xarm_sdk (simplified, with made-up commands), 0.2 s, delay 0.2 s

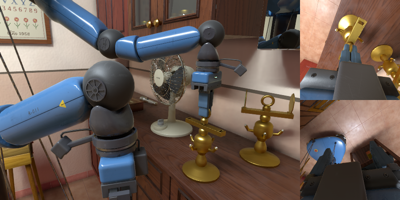R 383 -355 114, 8 -7 -99, 3 -100 7, 94. L 626 -90 207, 1 -1 -100, 75 66 0, 7. Base. Camera 392 -633 389, 12 96 -25, 99 -12 0
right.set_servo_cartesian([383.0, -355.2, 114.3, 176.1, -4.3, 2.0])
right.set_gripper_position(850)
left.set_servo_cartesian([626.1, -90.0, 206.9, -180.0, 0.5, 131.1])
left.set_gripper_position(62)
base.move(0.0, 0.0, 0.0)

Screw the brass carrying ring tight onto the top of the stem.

right.set_servo_cartesian([383.4, -355.2, 114.2, 176.1, -4.2, 2.0])
left.set_servo_cartesian([626.3, -89.9, 204.5, -180.4, 1.1, 90.9])
left.set_gripper_position(0)
base.move(0.0, -0.2, 0.0)
